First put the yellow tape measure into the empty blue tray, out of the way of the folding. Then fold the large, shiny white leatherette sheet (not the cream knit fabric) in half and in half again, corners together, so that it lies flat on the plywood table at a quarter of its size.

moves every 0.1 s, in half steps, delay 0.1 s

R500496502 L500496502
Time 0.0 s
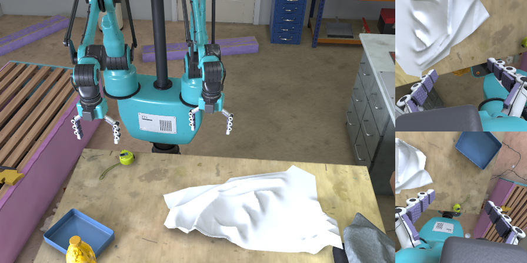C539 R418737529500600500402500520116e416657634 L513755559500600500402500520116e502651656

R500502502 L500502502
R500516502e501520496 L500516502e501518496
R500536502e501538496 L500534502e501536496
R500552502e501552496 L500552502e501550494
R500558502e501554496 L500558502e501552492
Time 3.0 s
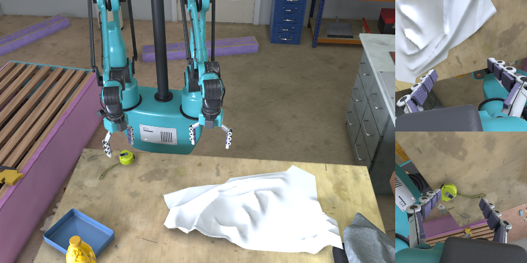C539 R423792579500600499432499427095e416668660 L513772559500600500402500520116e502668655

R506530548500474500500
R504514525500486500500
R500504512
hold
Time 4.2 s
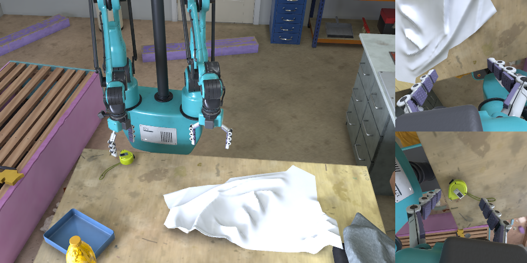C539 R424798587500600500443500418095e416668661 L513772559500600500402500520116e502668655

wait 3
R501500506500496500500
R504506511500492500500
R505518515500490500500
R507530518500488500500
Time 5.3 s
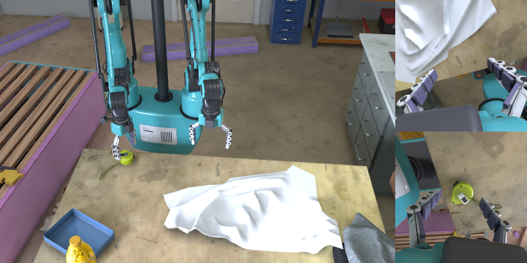C539 R425806590500600499451499413095e417669654 L513772559500600500402500520116e502668655

R500538502
R500526502
hold
R500504502
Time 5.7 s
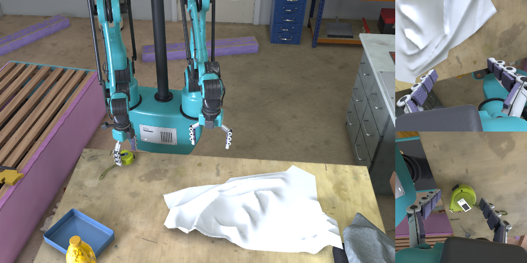C539 R426814591500600499452499413095e419672642 L513772559500600500402500520116e502668655

hold
R500498502500500500465
hold
hold
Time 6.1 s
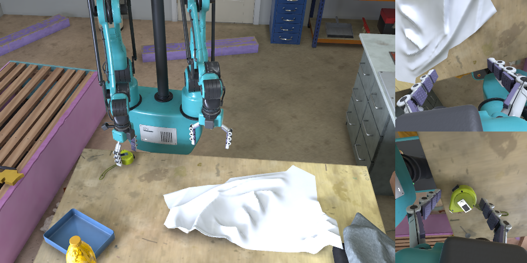C539 R426815591500600499452499413094e419673641 L513772559500600500402500520116e502668655

hold
R500498502
hold
R500502502502500498484
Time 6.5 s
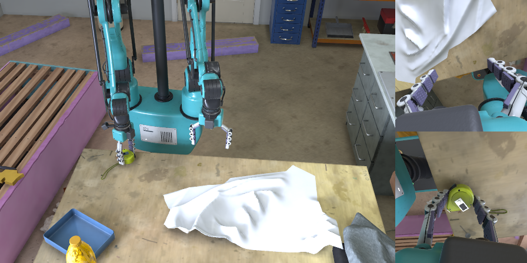C539 R426814591499600499452499412061e419672641 L513772559500600500402500520116e502668655

hold
hold
hold
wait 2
R497492495500496498500
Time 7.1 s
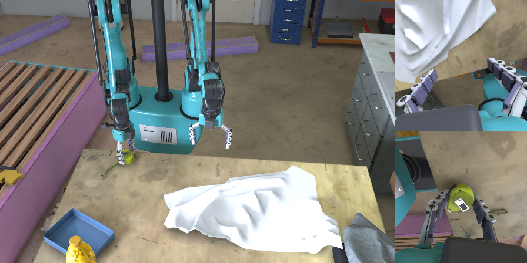C539 R426814591499600499452499412058e419672641 L513772559500600500402500520116e502668655

R496478491500490498500
R491450480500480498500
R487424469500470500500
R481406456500460500500
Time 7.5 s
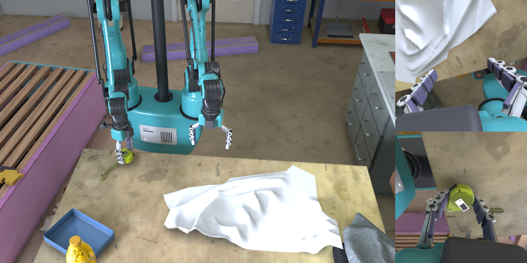C539 R425811589500600500456500410058e418671645 L513772559500600500402500520116e502668655

R478402441498454502500
R471414422498450502500
R464434406498446502500
R457458391498446500500
